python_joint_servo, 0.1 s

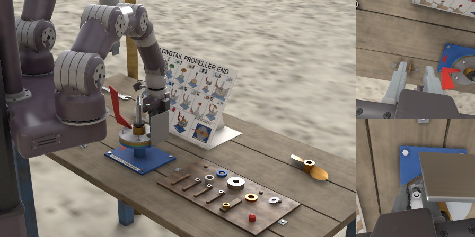R joints -40 56 32 57 1 35 100, 428 119 107, 0 0 -100, -87 -49 0, 22. L joints 33 26 15 98 0 41 -18, 402 414 307, 0 0 -100, 26 -96 0, 30. Torso joints 856. Base. Camera -368 -1420 945, 45 79 -42, 87 -50 0
right.servo_j([-0.695, 0.977, 0.557, 0.989, 0.010, 0.615, 1.749])
right.gripper.move(0.022)
left.servo_j([0.582, 0.458, 0.254, 1.704, 0.000, 0.722, -0.316])
left.gripper.move(0.030)
torso.move(0.856)
base.move(0.000, 0.000, 0.000)

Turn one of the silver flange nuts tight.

right.servo_j([-0.700, 0.985, 0.547, 0.983, -0.004, 0.623, 1.241])
right.gripper.move(0.027)
left.servo_j([0.583, 0.457, 0.254, 1.705, 0.001, 0.721, -0.318])
